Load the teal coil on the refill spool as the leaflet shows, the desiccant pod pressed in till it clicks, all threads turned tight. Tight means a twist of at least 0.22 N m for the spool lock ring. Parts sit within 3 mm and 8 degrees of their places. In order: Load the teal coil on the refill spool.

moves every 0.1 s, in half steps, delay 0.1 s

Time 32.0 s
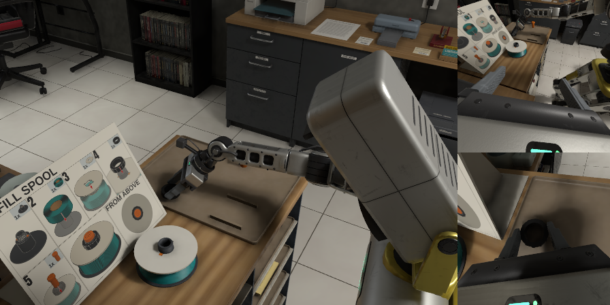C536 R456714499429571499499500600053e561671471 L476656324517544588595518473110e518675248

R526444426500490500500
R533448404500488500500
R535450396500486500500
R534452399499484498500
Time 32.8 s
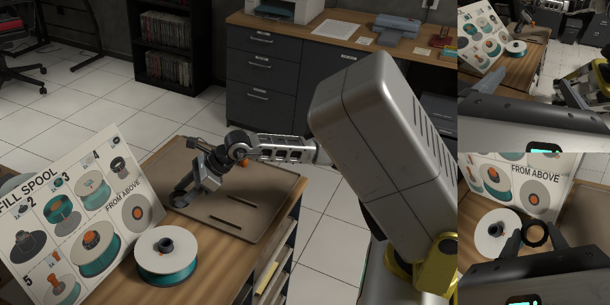C536 R468694464430570489484500599053e577666479 L476655324517544588595518473110e518675248

R502494489
hold
R502500499
hold
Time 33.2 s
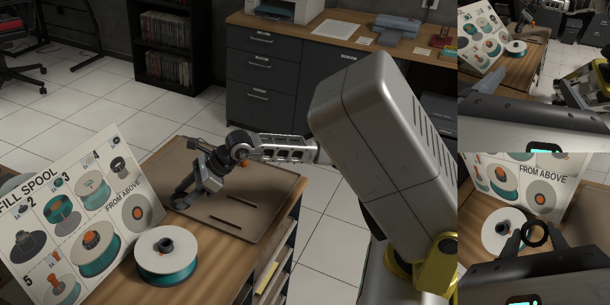C536 R469692462430571488482500598053e577665479 L476655324517544588595518473110e518675248

hold
hold
R493502478
R487504451
R482506428
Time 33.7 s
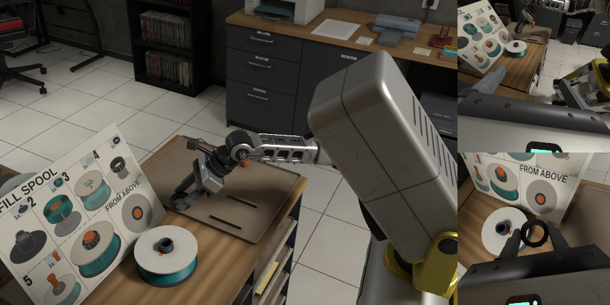C536 R469692460430571487482500598053e577666478 L476655324517544588595518473110e518675248

R478508419
R478510414
R481512419
R487522444
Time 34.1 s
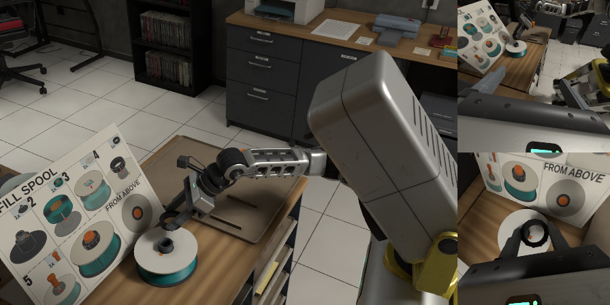C536 R464694443430571488482500598053e568670474 L476656324517544588595518473110e518675248

R493532471
R496530491
R499522498
R500516500
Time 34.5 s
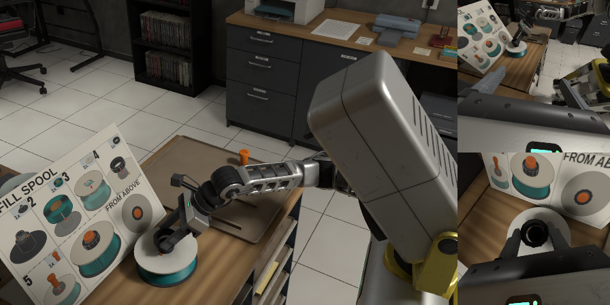C536 R462700435430571488482500598053e565674471 L476656324517544588595518473110e518675248

R500514500
R500510500
R500506500
R501504502
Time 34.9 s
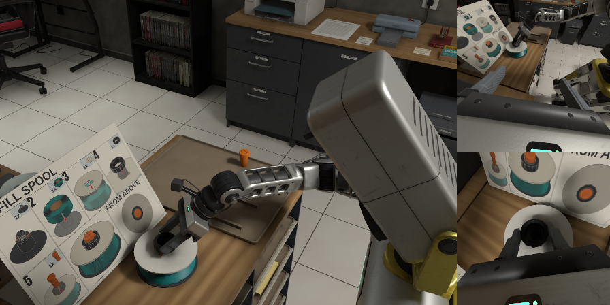C536 R462703435430571487482500598053e565675471 L476656324517544588595518473110e518675248

R500502500
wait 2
R500502500500498500513
R500502500501492497500
R499504498503472493500
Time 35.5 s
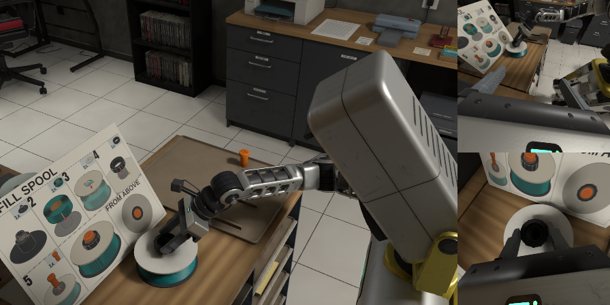C536 R462703435431571487482500598058e565675471 L476656324517544588595518473110e518675248

R499500498506450487500
R499500498510432482500e458458501
R498500494513418480500
R501498494518408481500
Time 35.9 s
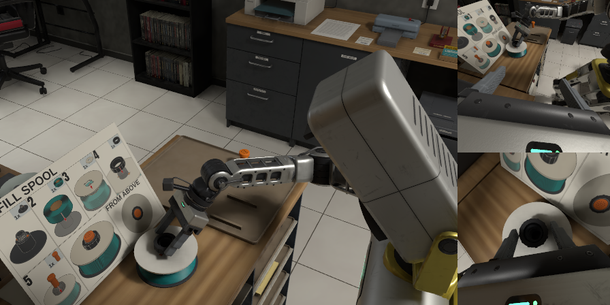C536 R462704434445578469450500587066e560670471 L476655324517544588595518473110e518675248

R503498493524402482500
R504498495527400487500
R503500498529398490500
R506502501531400496500
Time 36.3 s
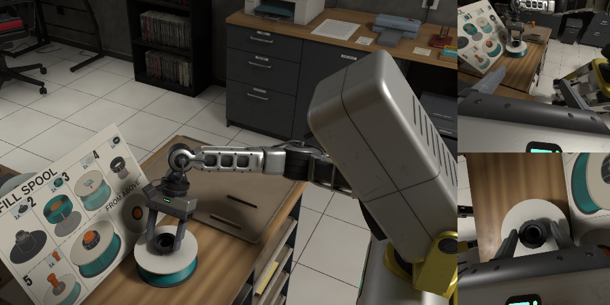C536 R462704433485589457405499532066e542661463 L476656324517544588595518473110e518675248

R504502502531400504500
R505502504530400509500
R504500507528400513500
R503502508525400520500
